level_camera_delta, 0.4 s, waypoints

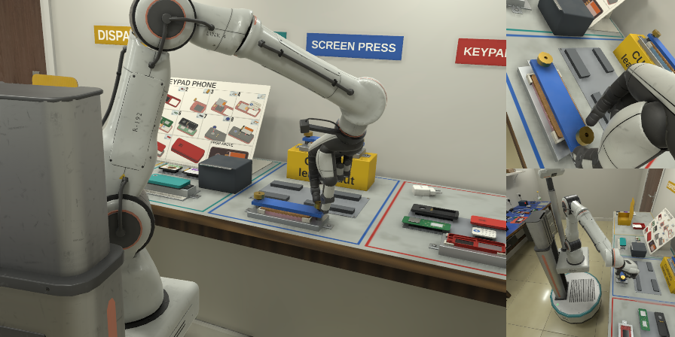R 169 402 1087, -2 100 0, -19 0 98, 21, tips 21 37 176, 21 96 178, 9 63 94, -14 58 83, -31 57 75. Base. Camera 463, 1 29 96, 100 -2 0

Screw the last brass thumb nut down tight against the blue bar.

R498500504500500499503t500498500i500502500m500499509r500499508l500498507 B500500500
